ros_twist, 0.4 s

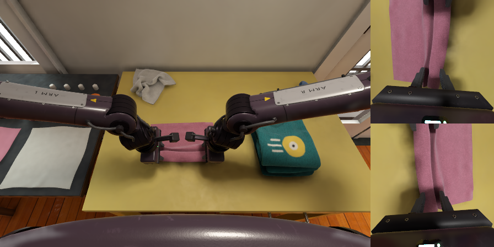R 402 -74 822, 21 18 -96, 98 0 22, 36. L 400 90 821, 21 -17 -96, -98 0 -22, 38. Base. Head 0 56. Camera 127 0 1417, 55 0 -83, 0 -100 0

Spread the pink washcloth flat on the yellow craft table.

right_twist: {linear: {x: -0.038, y: 0.001, z: 0.003}, angular: {x: 0.00, y: -0.44, z: 0.00}}
right_gripper: {position: 0.040}
left_twist: {linear: {x: -0.035, y: 0.002, z: 0.005}, angular: {x: 0.00, y: -0.44, z: 0.00}}
left_gripper: {position: 0.038}
cmd_vel: {linear: {x: 0.000, y: 0.000}, angular: {z: 0.000}}
head: {pan: 0.00, tilt: 0.00}
